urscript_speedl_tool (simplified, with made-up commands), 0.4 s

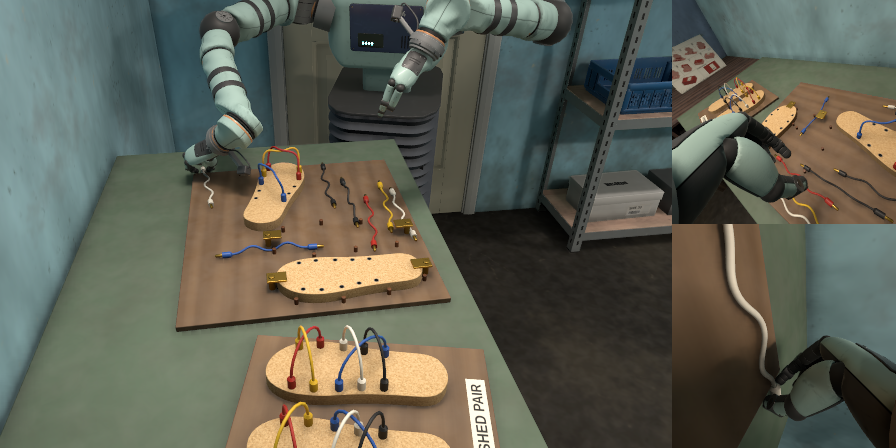R -308 616 1143, -11 77 62, -99 0 -17, 7, tips 12 25 105, 13 54 105, 6 37 62. L 89 404 989, -36 90 23, 33 -11 94, 15, tips 12 -20 105, 13 -58 105, 5 -37 63. Base. Camera 632, 0 56 83, 100 0 0

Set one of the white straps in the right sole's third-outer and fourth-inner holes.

right: speedl(in_tool([0.000, 0.000, 0.000, 0.00, 0.00, 0.00]), a=5)
right: rq_move(255)
right: set_thumb([0.000, 0.010, 0.000])
right: set_index([0.000, -0.011, 0.000])
right: set_middle([0.000, 0.000, 0.000])
left: speedl(in_tool([0.000, 0.000, 0.000, 0.00, 0.00, 0.00]), a=5)
left: rq_move(207)
left: set_thumb([0.000, 0.000, 0.000])
left: set_index([0.000, 0.000, 0.000])
left: set_middle([0.000, 0.000, 0.000])
set_base([0.000, 0.000, 0.000])
